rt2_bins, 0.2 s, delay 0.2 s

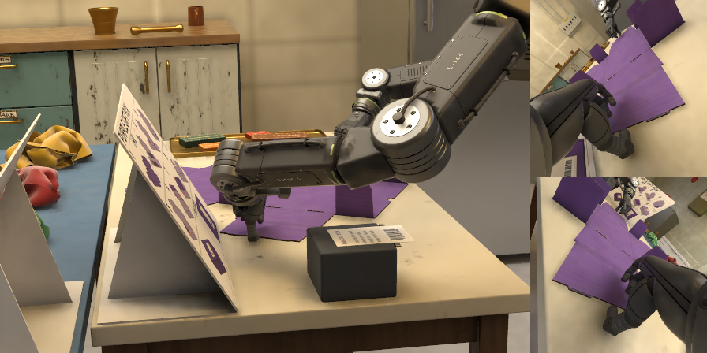R 499 -271 3, 5 20 -98, 26 94 20, 29, tips 13 11 90, 13 68 91, 5 36 63, -9 34 55, -18 32 50. L 500 267 3, 5 -20 -98, -25 95 -21, 29, tips 13 -11 90, 13 -67 91, 5 -37 63, -8 -33 55, -18 -33 50. Base. Camera -104 1609 497, 39 -89 -26, -92 -39 -3

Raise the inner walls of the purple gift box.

0 128 130 134 128 128 128 164 128 128 128 128 128 128 128 128 128 128 128 128 128 128 128 128 126 134 128 128 128 164 128 128 128 128 128 128 128 128 128 128 128 128 128 128 128 128 128 128
